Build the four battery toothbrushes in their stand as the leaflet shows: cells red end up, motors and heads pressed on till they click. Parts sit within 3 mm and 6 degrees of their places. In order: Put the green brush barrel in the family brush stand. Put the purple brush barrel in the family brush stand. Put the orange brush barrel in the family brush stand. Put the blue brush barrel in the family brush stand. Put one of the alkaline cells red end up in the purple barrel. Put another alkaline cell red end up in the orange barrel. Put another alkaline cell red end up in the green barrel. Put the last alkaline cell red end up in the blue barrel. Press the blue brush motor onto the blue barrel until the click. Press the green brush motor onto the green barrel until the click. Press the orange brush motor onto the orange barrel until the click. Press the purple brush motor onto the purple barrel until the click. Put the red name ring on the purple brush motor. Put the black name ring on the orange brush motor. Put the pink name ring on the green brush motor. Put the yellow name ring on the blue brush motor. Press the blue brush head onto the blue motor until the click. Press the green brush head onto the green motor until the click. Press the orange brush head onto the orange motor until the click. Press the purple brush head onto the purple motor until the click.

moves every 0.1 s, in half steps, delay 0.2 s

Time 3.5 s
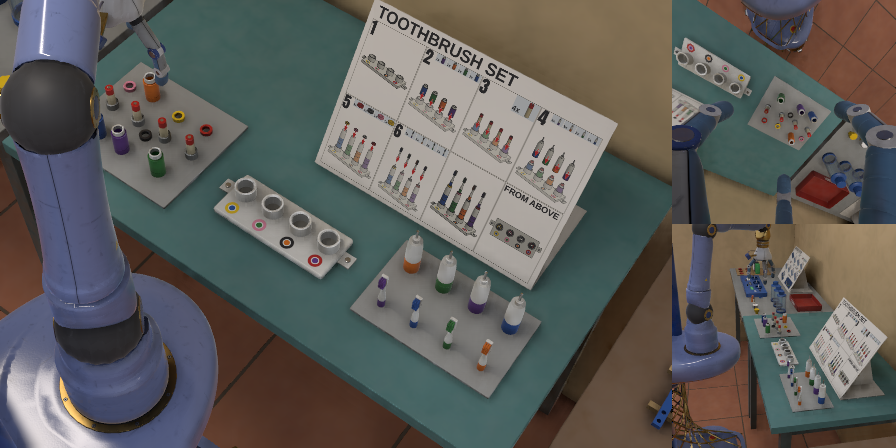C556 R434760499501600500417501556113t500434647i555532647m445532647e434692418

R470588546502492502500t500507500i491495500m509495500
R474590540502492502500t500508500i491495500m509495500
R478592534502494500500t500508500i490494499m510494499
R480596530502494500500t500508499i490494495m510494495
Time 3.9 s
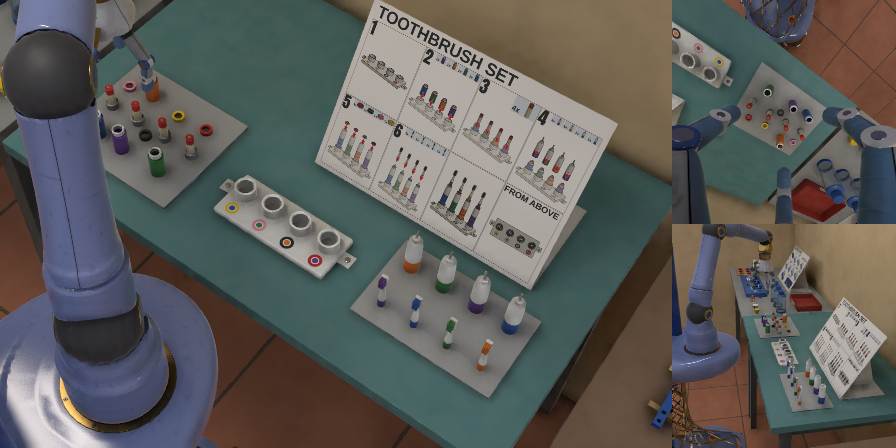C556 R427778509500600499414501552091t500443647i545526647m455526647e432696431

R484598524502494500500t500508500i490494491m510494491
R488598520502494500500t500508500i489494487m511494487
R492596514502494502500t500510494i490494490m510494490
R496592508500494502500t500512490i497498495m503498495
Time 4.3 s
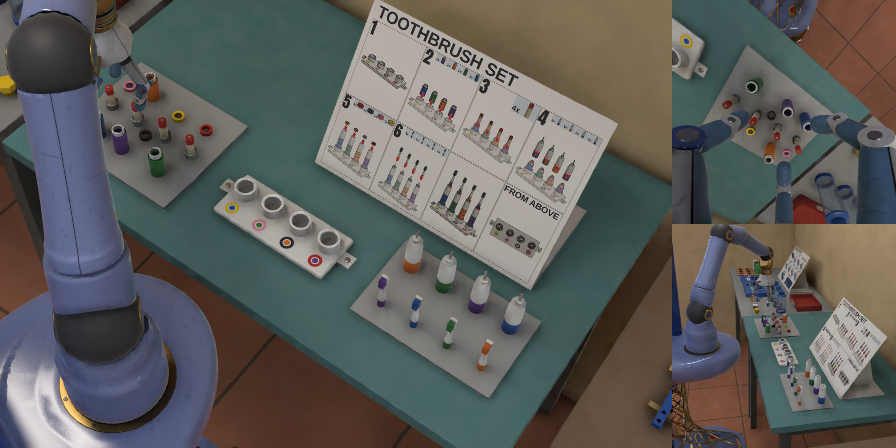C556 R424799515501600500412501548063t500453647i531518638m469518638e430702442

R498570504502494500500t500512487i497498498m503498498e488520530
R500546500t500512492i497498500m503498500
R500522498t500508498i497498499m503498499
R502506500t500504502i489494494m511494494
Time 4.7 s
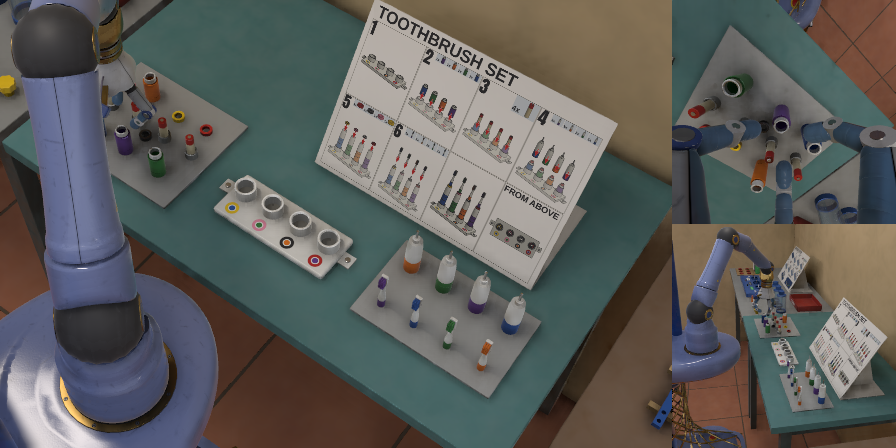C556 R423814516500600500410500544043t500469634i525514633m475514633e428706449

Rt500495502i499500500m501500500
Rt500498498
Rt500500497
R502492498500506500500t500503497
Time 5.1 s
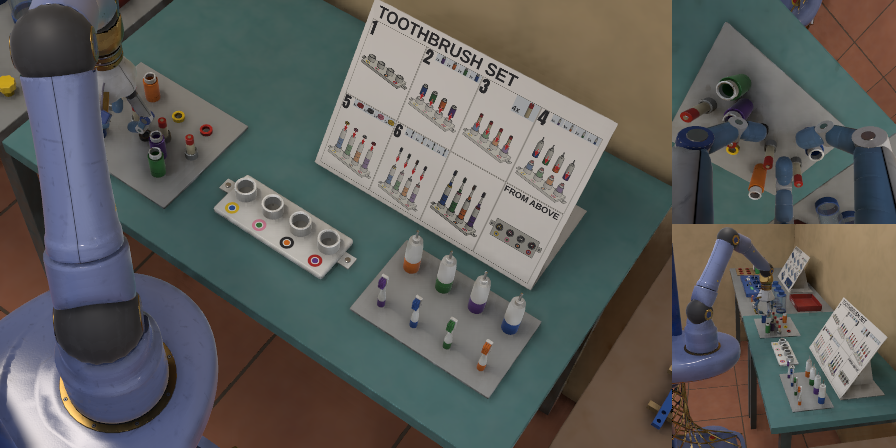C556 R423815516500600500410500544037t500469635i521512631m479512631e428706450

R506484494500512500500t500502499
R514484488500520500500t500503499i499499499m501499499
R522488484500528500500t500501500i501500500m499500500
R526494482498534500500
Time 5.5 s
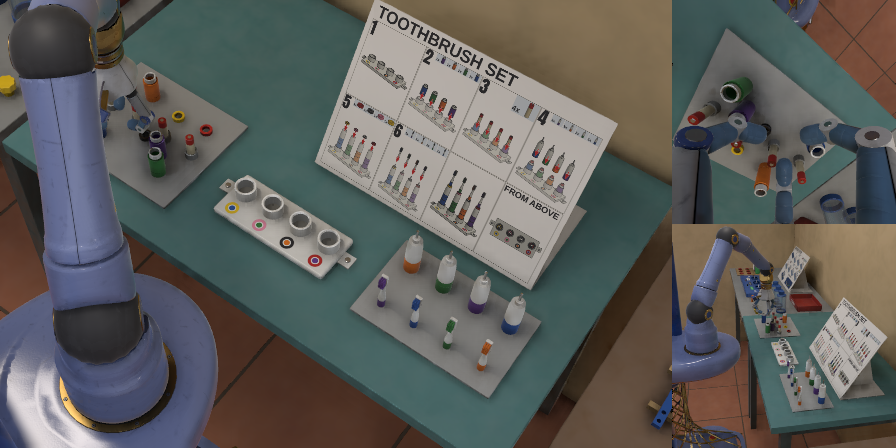C556 R424813515500600500415500552037t500473632i523513632m477513632e428705447

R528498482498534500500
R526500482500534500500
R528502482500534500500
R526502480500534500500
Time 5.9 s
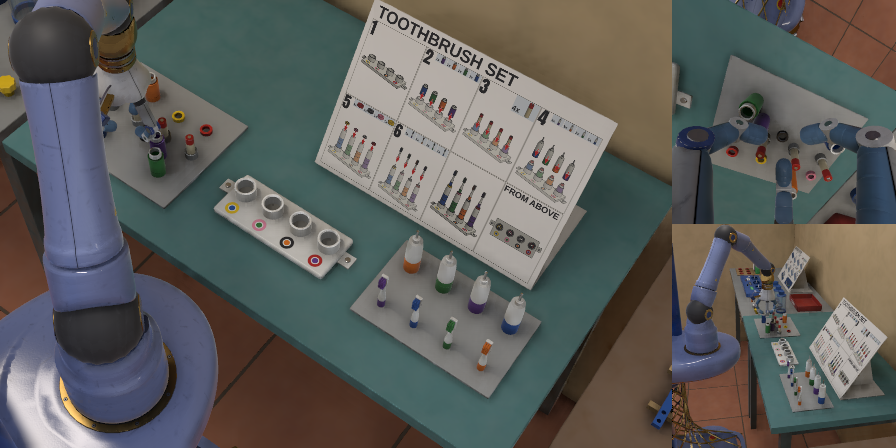C556 R430812511500600500430500572038t500473632i523513632m477513632e429703445

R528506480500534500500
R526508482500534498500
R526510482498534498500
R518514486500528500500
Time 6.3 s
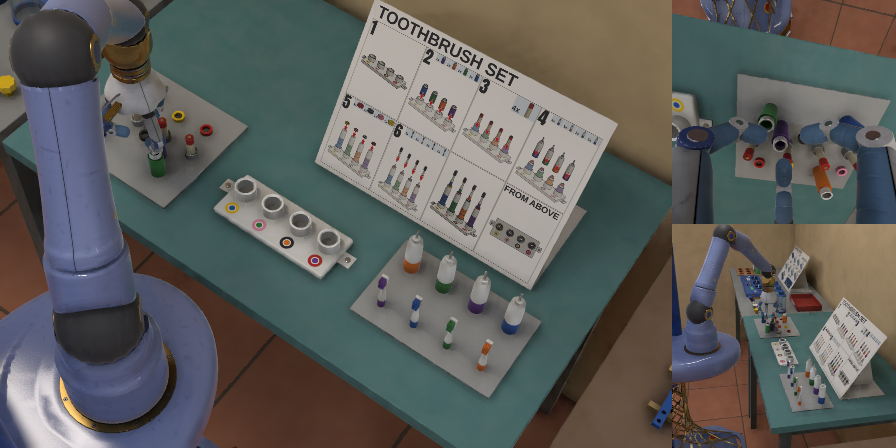C556 R436814506500600500451500587038t500473632i523513632m477513632e430702442

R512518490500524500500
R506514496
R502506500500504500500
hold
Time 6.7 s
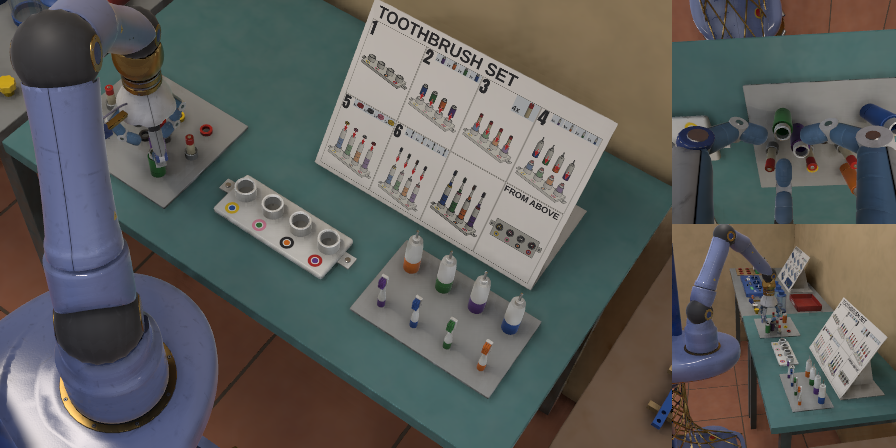C556 R438817504500600500466500594038t500473632i523513632m477513632e430702443

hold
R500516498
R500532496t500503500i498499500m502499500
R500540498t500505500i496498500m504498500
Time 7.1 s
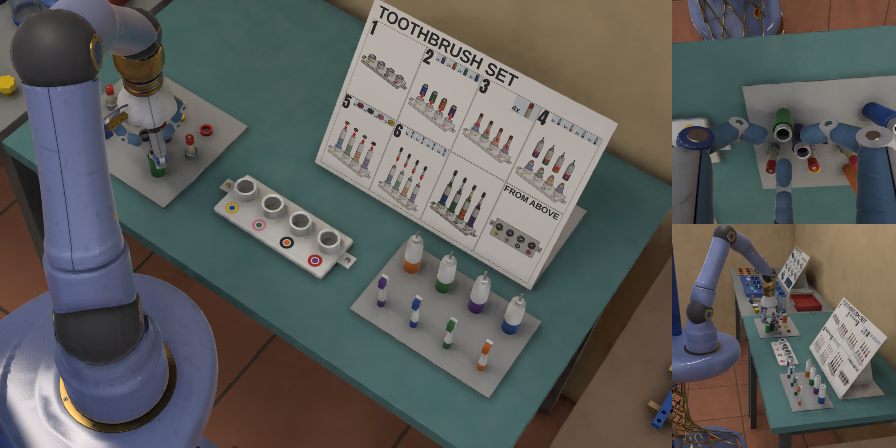C556 R439818504500600500466500594038t500473632i523513632m477513632e430702444

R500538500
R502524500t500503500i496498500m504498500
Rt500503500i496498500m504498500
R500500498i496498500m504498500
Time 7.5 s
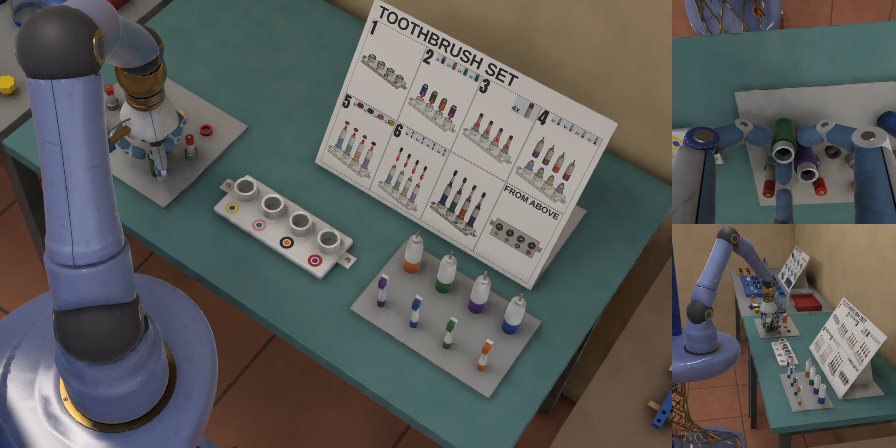C556 R439826504500600500466500594029t500478632i520511632m480511632e430705448

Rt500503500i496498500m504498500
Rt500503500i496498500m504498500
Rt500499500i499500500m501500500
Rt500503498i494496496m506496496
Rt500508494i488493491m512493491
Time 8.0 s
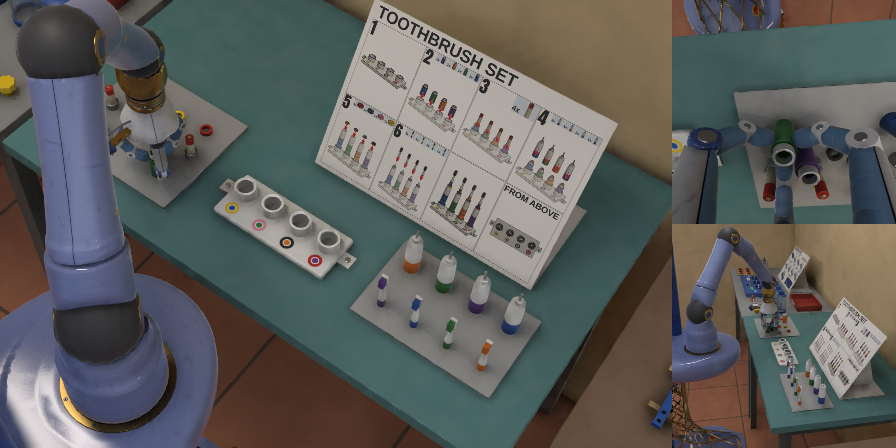C556 R439826504500600500466500594022t500480633i516510633m484509633e430705448

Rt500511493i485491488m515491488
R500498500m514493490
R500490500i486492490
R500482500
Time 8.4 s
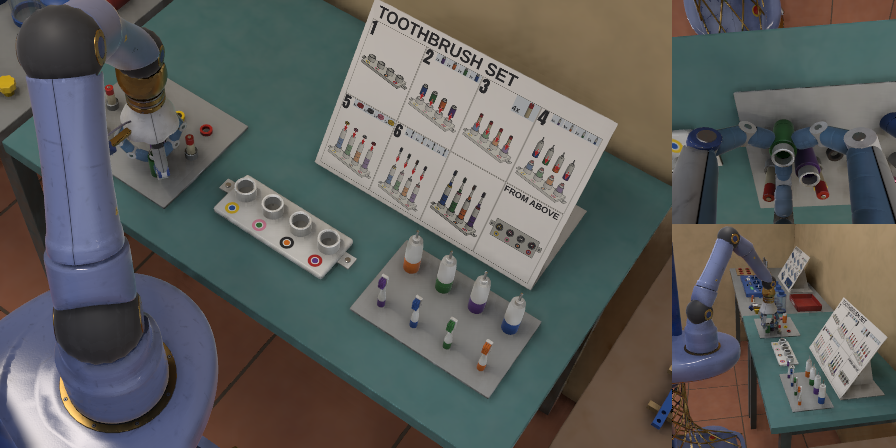C556 R439826504500600500466500594020t500481632i515508632m485508631e430705448

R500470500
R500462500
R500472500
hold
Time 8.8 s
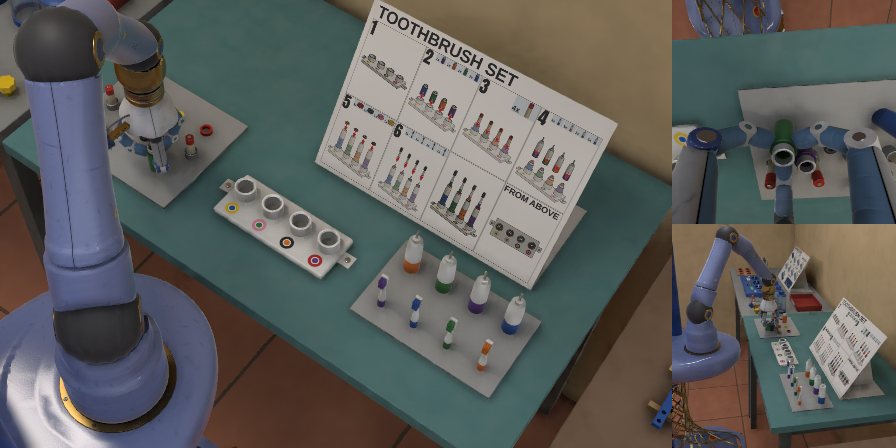C556 R438820504500600500466500594020t500481632i515509632m485508631e430703444

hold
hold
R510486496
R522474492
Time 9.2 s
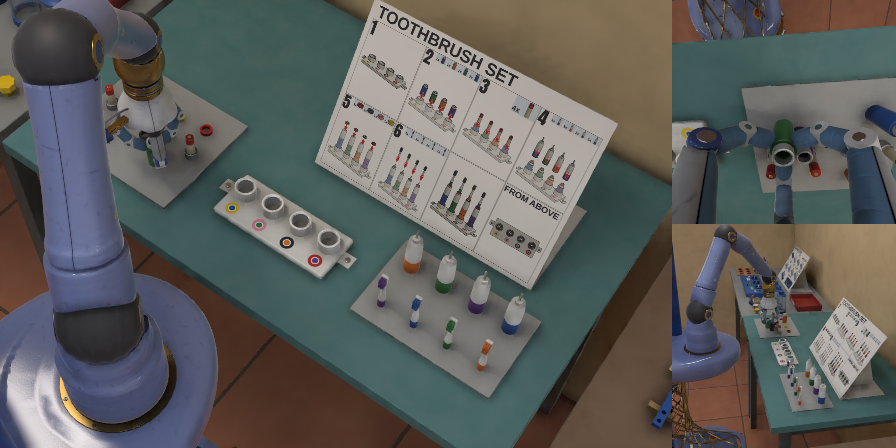C556 R438819504500600500466500594020t500481632i515509632m485508631e430702444

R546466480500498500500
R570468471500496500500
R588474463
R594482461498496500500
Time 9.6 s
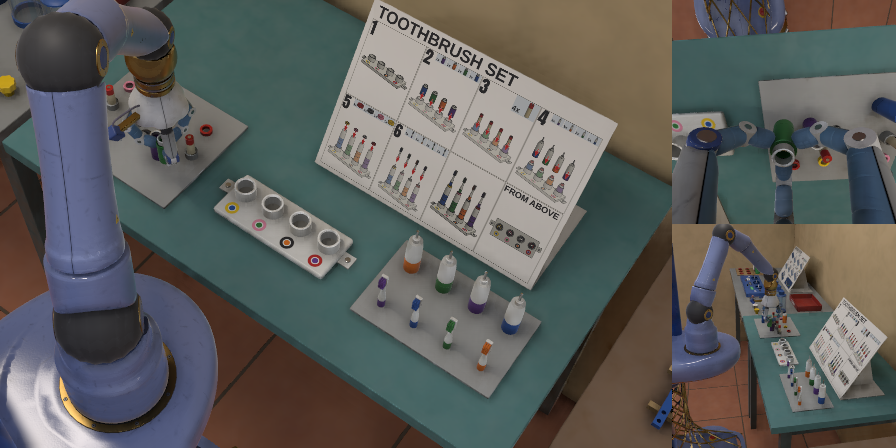C556 R448813500500600501465499594020t500481632i515509632m485508631e434699438

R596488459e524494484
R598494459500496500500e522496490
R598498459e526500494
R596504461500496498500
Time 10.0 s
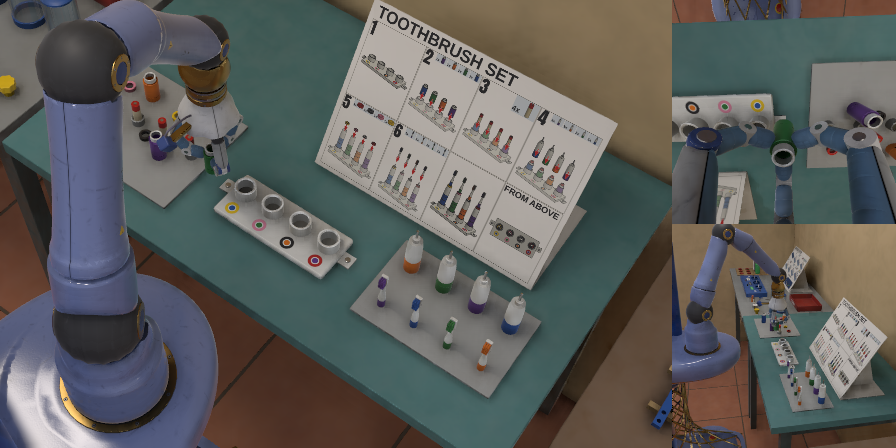C556 R468810492499600500462499593020t500481632i515509632m485508631e440698434

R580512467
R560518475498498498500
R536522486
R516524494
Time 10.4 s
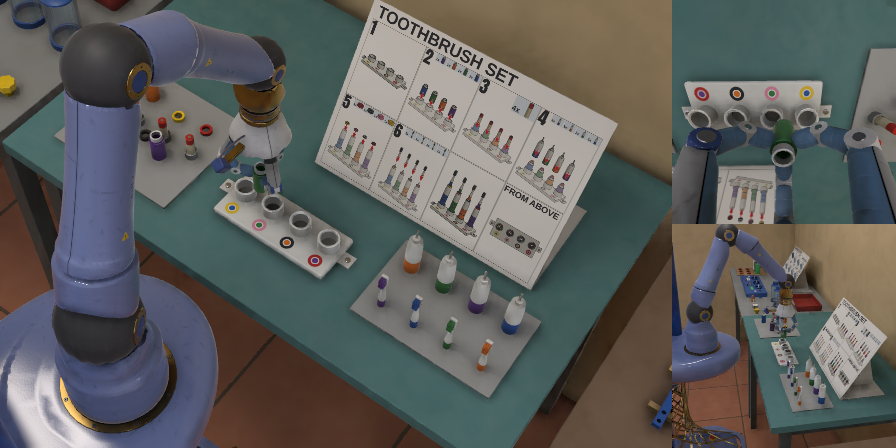C556 R485812485500600500460500592020t500481632i515509632m485508631e446699435

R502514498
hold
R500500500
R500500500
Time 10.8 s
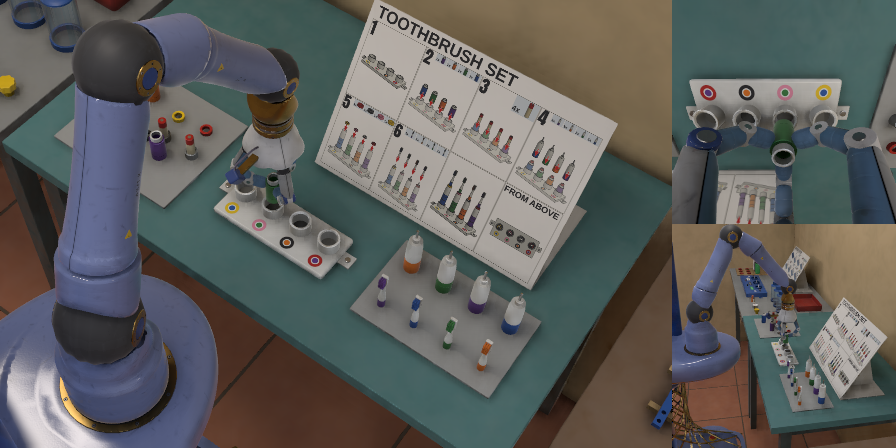C556 R487815484500600499460501592020t500481632i515508632m485508631e448700437

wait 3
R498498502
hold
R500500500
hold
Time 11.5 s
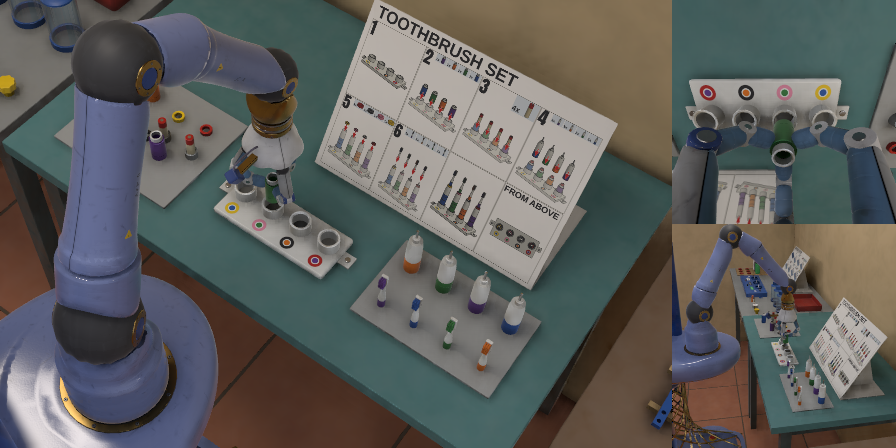C556 R487815484500600499460501592020t500481632i515508632m485508631e448700437

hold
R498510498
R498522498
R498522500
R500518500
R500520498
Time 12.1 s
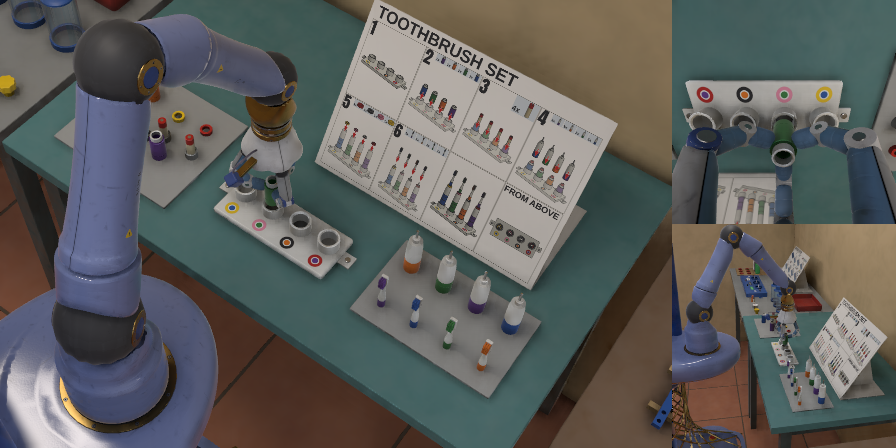C556 R487818484500600499460501592020t500481632i515508632m485508631e448701439

R500526500t500508495i489494492m510494493
R500522500t500503499i496498498m504498498
R500516500t500499500i501500500m499500500
R500508500t500498500i501501500m499501500
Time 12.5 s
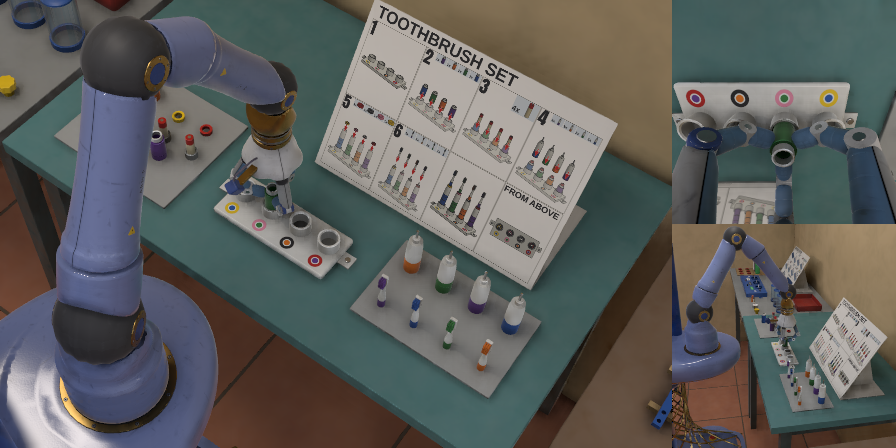C556 R487823484500600499460501592020t500481632i515509632m485508631e450703442

Rt500498500i501501500m499501500
Rt500498500i502501500m498501500
Rt500495500i506503500m494503500
Rt500494500i506504500m494504500
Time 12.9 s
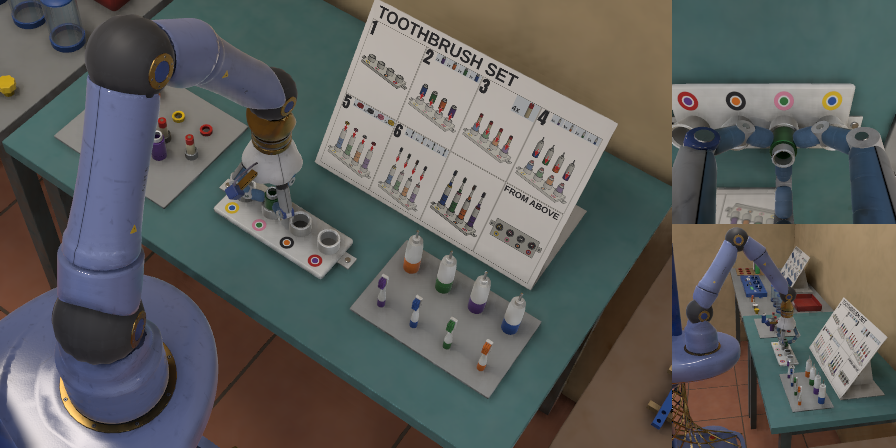C556 R487825484500600499460501592024t500479632i517510632m483509632e450703443

hold
Rm497502501
R500496500t500500501
R500482500
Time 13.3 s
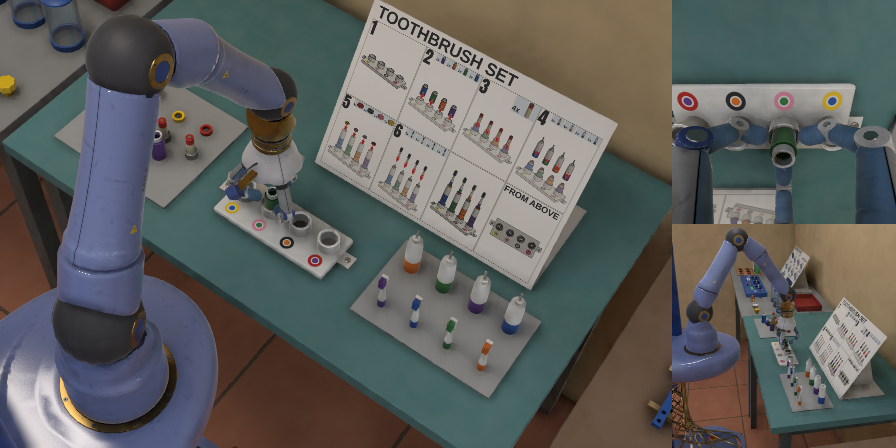C556 R487825484500600499460501592037t500473632i523513632m478513632e450703443

R500466500
R496458502
R486458508500502500500
R462464522500504500500
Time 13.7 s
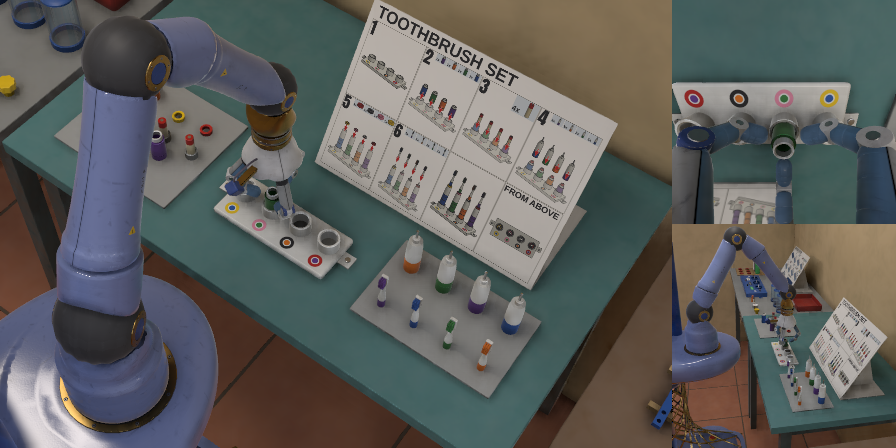C556 R487820484500600500460500592038t500473633i523514632m477514633e448701439

R438472539500506500500
R419480549500508500500
R411486555500508502500
R407492557500508502500
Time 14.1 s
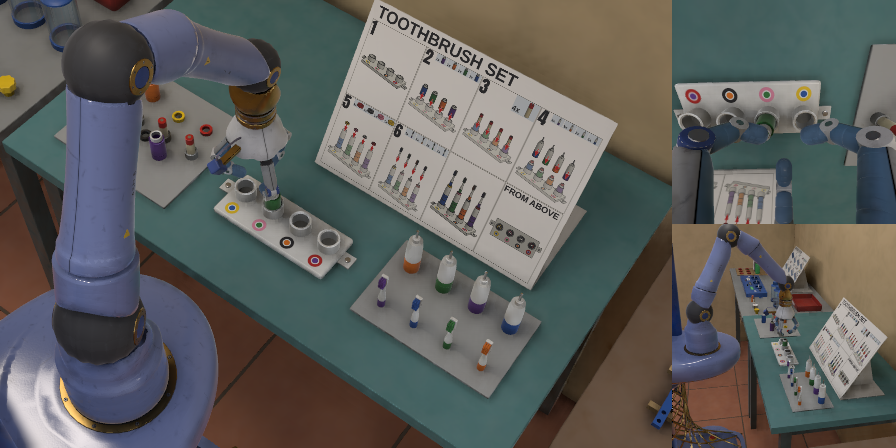C556 R477813490501600500464500593038t500473633i523514632m477514633e443699437

R407498557500510500500
R405502557500510500500e460514528
R407506555500508502500e458516532
R413512553502508502500e464520532
